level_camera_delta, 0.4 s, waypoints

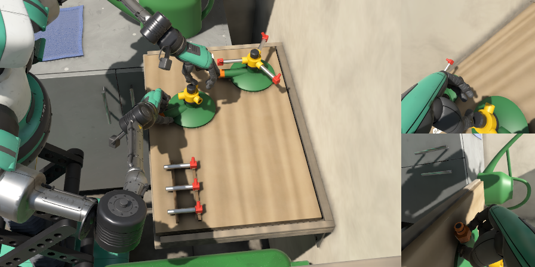R -82 1153 929, 61 75 25, -38 0 93, 9, tips 16 32 123, 16 68 124, 6 45 62, -10 43 56, -22 42 51. L 6 1062 968, 1 100 0, -100 1 -7, 21, tips 11 -36 119, 23 -72 125, 6 -72 125, -10 -40 66, -21 -39 59. Base. Camera 1191, 1 80 60, 100 -1 0

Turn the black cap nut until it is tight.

R508500501500501499491t499518494i501483496m500500500r500500500l500500500 L487519493500440504548t514549503i500500500m500500500l500500500 B500500500
